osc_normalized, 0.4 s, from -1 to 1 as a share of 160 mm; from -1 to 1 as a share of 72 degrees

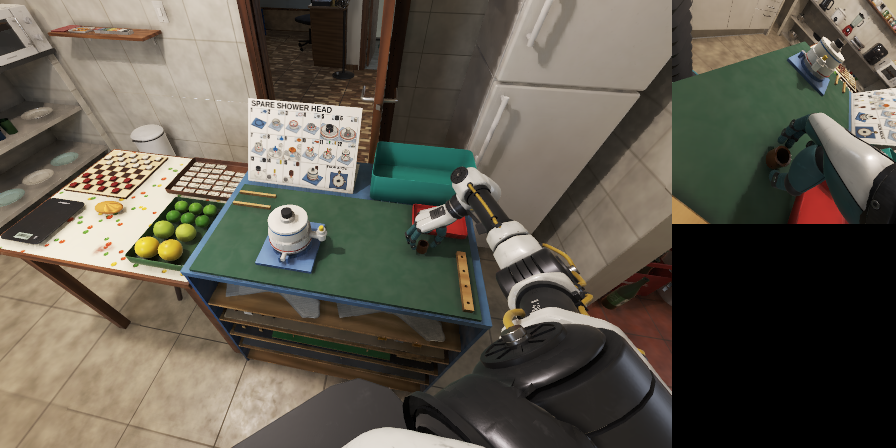R 394 -529 41, 0 0 -100, 50 87 0, 43, tips 15 18 124, 24 75 125, 7 76 125, -10 41 66, -21 39 59. Base. Camera 61 -45 701, 59 -33 -74, -48 -87 0

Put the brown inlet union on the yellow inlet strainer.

[0.000, 0.000, 0.000, 0.000, 0.000, 0.000, 0.34, -0.001, 0.032, 0.000, 0.000, -0.032, 0.000, 0.000, -0.032, 0.000, 0.000, 0.000, 0.000, 0.000, 0.000, 0.000, 0.000, 0.000, 0.000]
